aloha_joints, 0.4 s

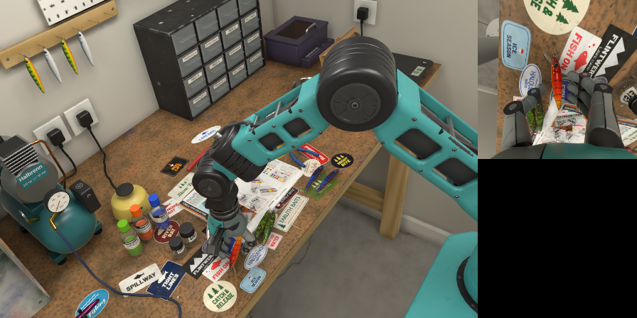R joints -25 42 94 0 44 0, 493 221 21, 0 0 -100, 91 42 0, 29, tips 0 -23 122, 19 21 123, 0 21 123, -19 21 123. Camera 67 565 744, 55 -52 -65, -76 -63 -14
[-0.437, 0.730, 1.645, -0.002, 0.768, 0.004, 0.28, 0.000, -0.023, 0.122, 0.019, 0.021, 0.123, 0.000, 0.021, 0.123, -0.019, 0.021, 0.123]

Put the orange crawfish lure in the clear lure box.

[-0.437, 0.744, 1.646, -0.001, 0.755, 0.000, 0.22, 0.000, -0.019, 0.122, 0.019, 0.017, 0.123, 0.000, 0.017, 0.123, -0.019, 0.017, 0.123]
